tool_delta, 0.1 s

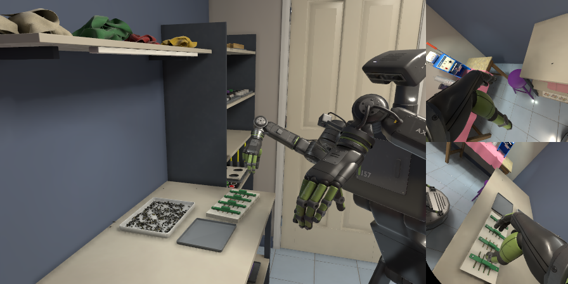R 189 487 1447, -3 100 -1, -42 -2 -91, 60, tips 15 9 125, 24 84 125, 6 85 125, -10 41 65, -21 39 59. L 218 301 611, 0 100 0, 88 0 48, 96, tips 15 12 123, 21 -106 124, 4 -106 125, -13 -107 122, -28 -104 102. Base. Camera 662, 0 24 97, 100 1 0

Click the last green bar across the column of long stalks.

R521510484499501500500t500500500i500500500m500500500r500500499l500500500 L500500500500500500500 B500500500
